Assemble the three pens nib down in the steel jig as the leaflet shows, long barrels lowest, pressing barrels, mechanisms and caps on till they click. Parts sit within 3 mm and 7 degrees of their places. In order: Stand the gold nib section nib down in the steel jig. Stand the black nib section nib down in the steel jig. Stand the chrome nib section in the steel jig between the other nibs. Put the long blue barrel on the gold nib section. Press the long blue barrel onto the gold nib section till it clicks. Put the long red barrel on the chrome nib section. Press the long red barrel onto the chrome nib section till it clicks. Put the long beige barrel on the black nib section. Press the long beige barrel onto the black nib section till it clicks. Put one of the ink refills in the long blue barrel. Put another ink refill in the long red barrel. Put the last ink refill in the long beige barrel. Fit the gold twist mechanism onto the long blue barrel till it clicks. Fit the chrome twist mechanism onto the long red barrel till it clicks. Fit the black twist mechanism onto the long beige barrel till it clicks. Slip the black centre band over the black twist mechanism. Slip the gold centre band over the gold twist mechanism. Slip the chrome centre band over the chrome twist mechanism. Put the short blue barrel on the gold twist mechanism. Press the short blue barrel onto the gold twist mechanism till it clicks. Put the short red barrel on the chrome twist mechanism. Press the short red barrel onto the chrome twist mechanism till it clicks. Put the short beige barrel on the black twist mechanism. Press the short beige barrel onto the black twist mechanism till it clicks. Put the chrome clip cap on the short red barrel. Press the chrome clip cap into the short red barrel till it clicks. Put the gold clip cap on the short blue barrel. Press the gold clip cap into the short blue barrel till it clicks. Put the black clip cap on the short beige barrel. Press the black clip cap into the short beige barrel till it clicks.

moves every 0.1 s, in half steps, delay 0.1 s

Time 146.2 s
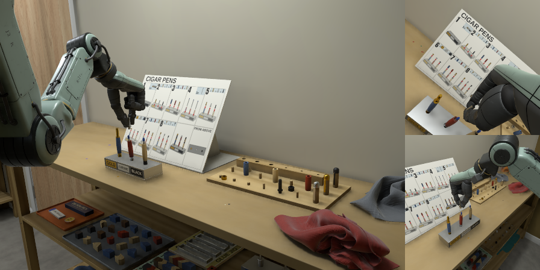C515 R441564535505600507560492579000t520544648i522566651m508554576r487552568e415548428

R496520496
R497516497
R499514499
R500516500
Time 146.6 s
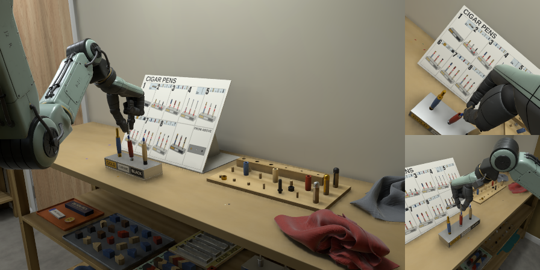C515 R440568534504600507560492579000t520544648i522566651m508554576r487552568e415548425

R501518501
R503520503
R500518503
R500514503
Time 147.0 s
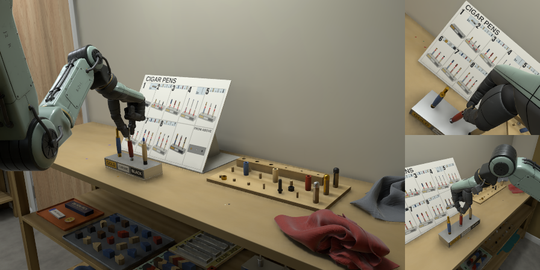C515 R441572535504600507560492579000t520544648i522566651m508554576r487552568e415548424

R501508504
R503506503
R503508503
R501510501
